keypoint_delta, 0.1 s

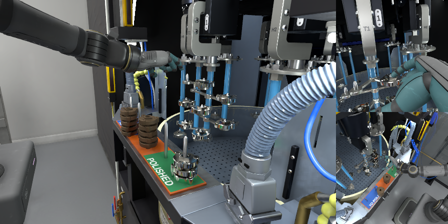R 0 64 614, 34 52 78, 93 -28 -23, 45, tips 13 0 105, 13 78 105, 6 37 62. Base. Camera 1163, 0 29 96, 100 -1 0

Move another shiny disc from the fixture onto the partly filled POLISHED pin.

R498530470518508494520529461t500499500i500500500m500500500 B500500500
